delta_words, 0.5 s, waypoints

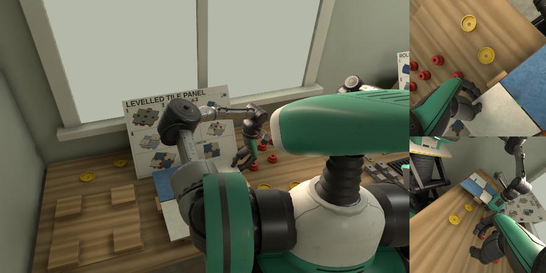R 413 642 840, 0 100 0, -96 0 -29, 26, tips 15 26 124, 24 68 125, 6 68 125, -10 40 66, -22 39 60. L 108 732 797, -70 69 -17, -67 -72 -19, 6, tips 13 -45 122, 23 -66 125, 6 -66 126, -10 -43 56, -22 -42 51. Base. Camera 798, 0 60 80, 100 0 0

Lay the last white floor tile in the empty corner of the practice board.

R near 1 tipaway 0t500500500i500500500m500501500r500500500l500500500 L left 4 down 4 near 3 ccw 1 close 6t506492498i499512496m500513493r500500500l501501500 B500500500
